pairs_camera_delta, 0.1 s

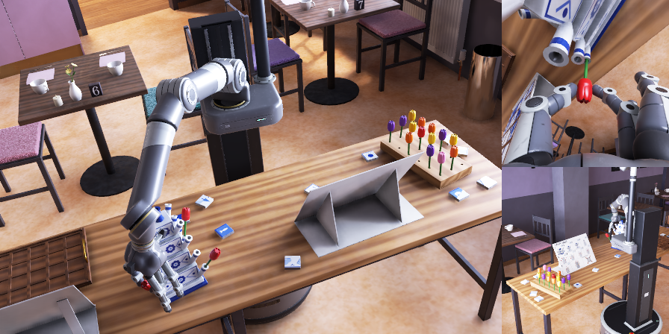R -303 344 1485, -7 76 64, 87 36 -34, 22, tips 0 -25 176, 30 95 177, 0 20 178, -30 95 176. Base. Camera 1296, -10 -79 -60

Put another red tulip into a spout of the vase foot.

position x=-1 y=+1 z=+1 grip=-14 thumb thumb_x=+0 thumb_y=+1 thumb_z=+0 index index_x=+0 index_y=+0 index_z=+0 middle middle_x=+0 middle_y=-2 middle_z=-1 ring ring_x=+0 ring_y=+0 ring_z=+0 | base forward=+0 left=+0 turn_left=+0.0
